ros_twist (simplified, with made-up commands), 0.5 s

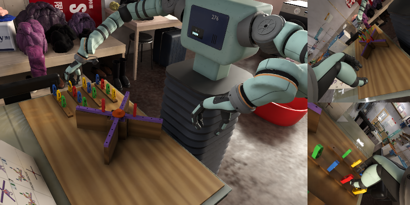R 472 -437 102, 0 0 -100, 100 -2 0, 15, tips 13 20 105, 13 58 106, 6 36 62. L 417 336 341, 0 -1 -100, -34 94 0, 31, tips 12 -18 104, 18 -61 105, 4 -62 105. Base. Camera 831 577 703, -56 -62 -55, -78 62 9

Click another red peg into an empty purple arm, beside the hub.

right_twist: {linear: {x: 0.000, y: -0.001, z: -0.005}, angular: {x: 0.00, y: 0.00, z: 0.00}}
right_gripper: {position: 0.015}
right_thumb: {thumb_x: 0.000, thumb_y: 0.000, thumb_z: 0.000}
right_index: {index_x: 0.000, index_y: 0.000, index_z: 0.000}
right_middle: {middle_x: 0.000, middle_y: 0.000, middle_z: 0.000}
left_twist: {linear: {x: 0.000, y: 0.000, z: 0.000}, angular: {x: 0.00, y: 0.00, z: 0.00}}
left_gripper: {position: 0.031}
left_thumb: {thumb_x: 0.000, thumb_y: 0.000, thumb_z: 0.000}
left_index: {index_x: 0.000, index_y: 0.000, index_z: 0.000}
left_middle: {middle_x: 0.000, middle_y: 0.000, middle_z: 0.000}
cmd_vel: {linear: {x: 0.000, y: 0.000}, angular: {z: 0.000}}
